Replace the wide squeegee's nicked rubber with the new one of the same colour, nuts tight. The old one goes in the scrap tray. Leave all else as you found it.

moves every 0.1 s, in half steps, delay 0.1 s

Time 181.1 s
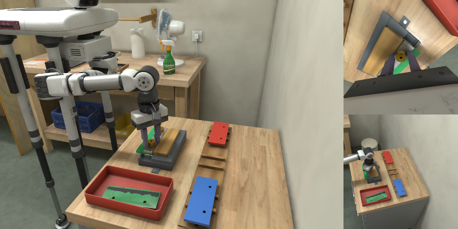C528 R480618421500600500422500438034e394573446

R500500500500378500500
R500500500500378500500e498498501
R500500500500378500500
R500500500499378498500
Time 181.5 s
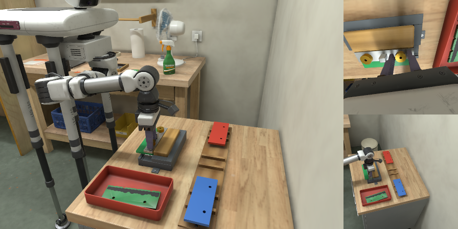C528 R480618421500600500494500400034e395575445

R500502500500378500500
R500500500500378500500e499488503
R500500500500378500500e495482504
R500498500499378498500
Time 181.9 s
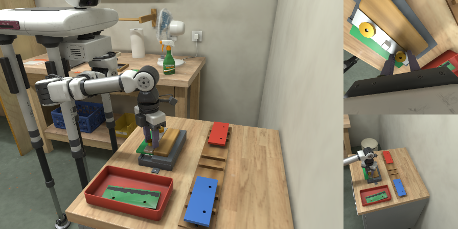C528 R480618421500600500571500430034e395576445

R500500500500378500500
R500500500500378500500e503494501
R500500500500380500500e497488503
R498500501499380498500
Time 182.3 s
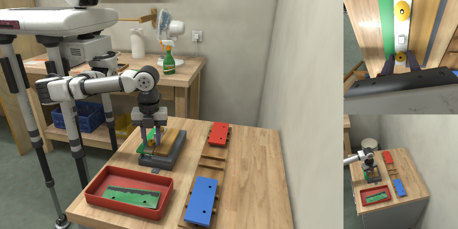C528 R480618421500600501600500506034e395575445

R500500500500386500483
R500502500500426500500
R502500499500480500500
R500500500500544500500
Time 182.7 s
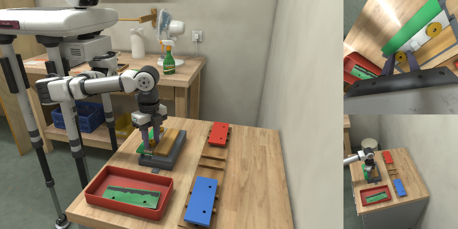C528 R480618421500600501571500571027e395576444

R500500500500590500500
R500500500500614500500
R500500500500618500500
R501500502501618502500
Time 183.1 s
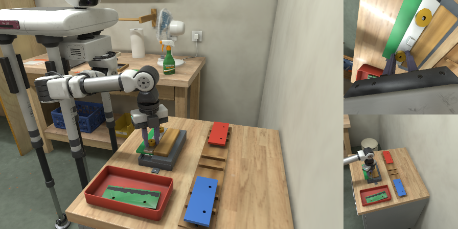C528 R480618421500600500596500529027e394574445

R501500502501618502500
R501500502501618502500
R500500500502620499500
R502500499502620499500
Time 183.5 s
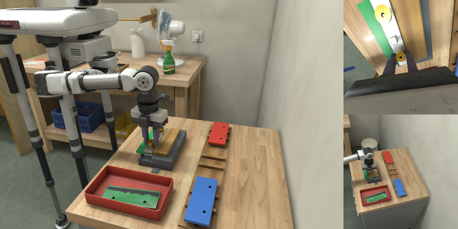C528 R480618421500600500587500450026e394570446

R502500499500618500500e502466510
R502500499501618502500
R502500499501618502500
R502500499500620500500e501494502
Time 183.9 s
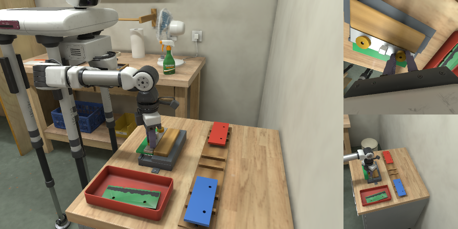C528 R480618421500600500523500403026e394564448

R502500499500620500500
R502500499500620500500e499494503
R502500499500618500500e504502498
R502500499500618500500e501506497
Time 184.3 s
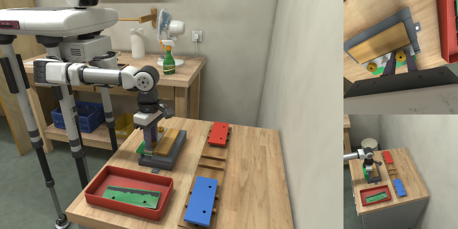C528 R480618421500600499444499417026e394561449

R502500499500618500500e500500500
R502500499500620500500e501506497
R500500500500472500500e500502500
hold
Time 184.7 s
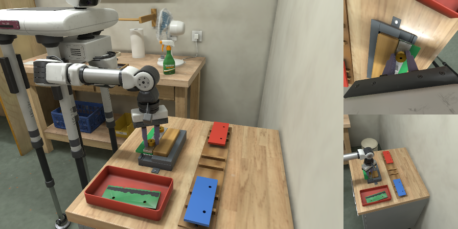C528 R480618421500600499401499483028e394562449

hold
hold
hold
R501500502500528500500
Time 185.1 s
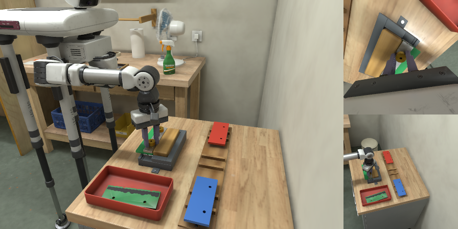C528 R480618420500600499412499453026e394562449

R499500503500552500500
R501500502500544500500
R501500502
hold
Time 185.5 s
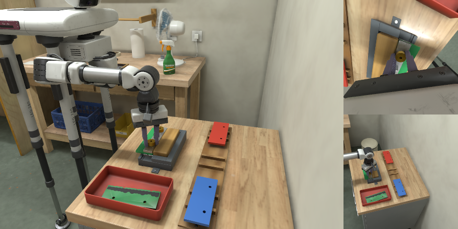C528 R480618421500600499403499475026e394560449

R500500500500500500490
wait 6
R500500500500528500500e499522492
R500500500500552500500
R502500499500544500500
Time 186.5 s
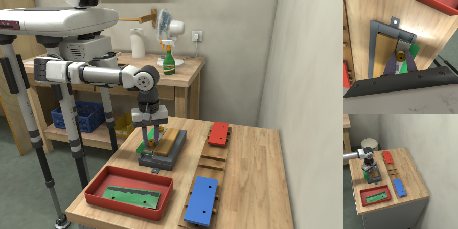C528 R480618421500600499402499481025e394561449

hold
hold
hold
R501500502500522500500
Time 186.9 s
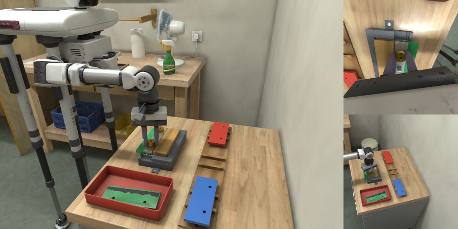C528 R480618421499600499400499499025e394562449

R501500502500538500500
R503500501502532499500
hold
hold
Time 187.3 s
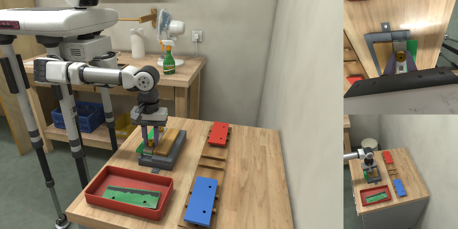C528 R479618421499600499401499515025e394560449

R500500500500500500500
hold
hold
hold
R500500500500500500514
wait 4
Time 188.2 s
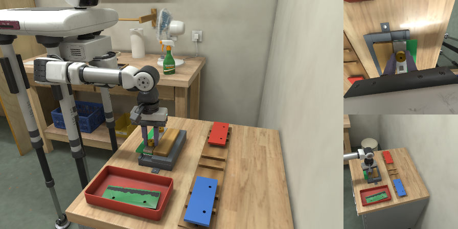C528 R479618421499600500401499516027e394560449

hold
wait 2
R503478501500502500500
R503454501e504496500
R502428499e504498500
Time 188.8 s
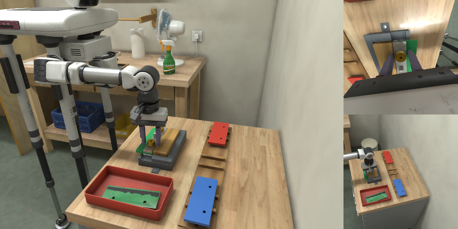C528 R479617421499600500401499517039e394560449

R497420499497496497506e500490504
R487420501484484494500e477476517
R477430503472470491513e450478524
R470446502464460488500e434510518
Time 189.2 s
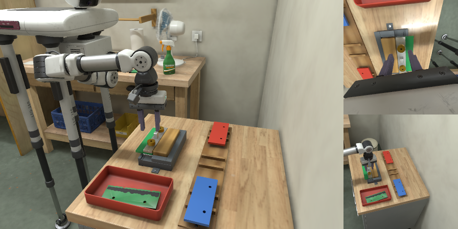C528 R479601421502600496401502513039e393557451

R468456501460458489505e429524518
R470462500459460492500
R472462501460462494503
R477470503468470497500
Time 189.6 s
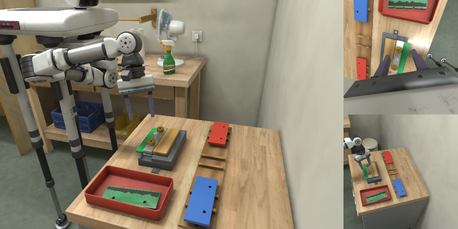C528 R473591421513595471402509484057e380559455

R483482501478480499500
R494492501489490500500
hold
hold
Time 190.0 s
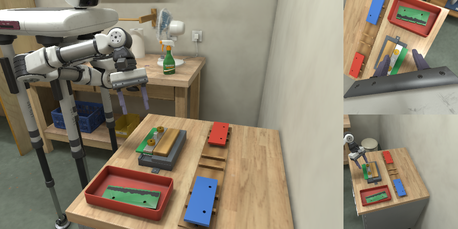C528 R469587422520589458406506467060e372560459

R500500500
hold
hold
hold
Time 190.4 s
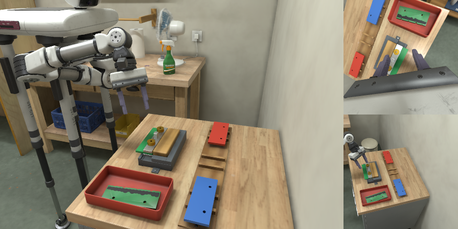C528 R469587422520589458406506467060e372560459

hold
hold
hold
hold
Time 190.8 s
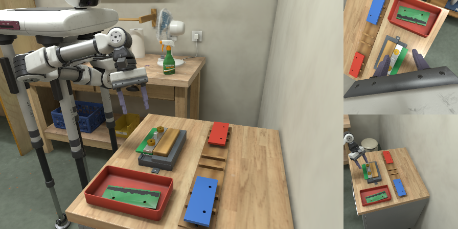C528 R469587422520589458406506467060e372560459

done
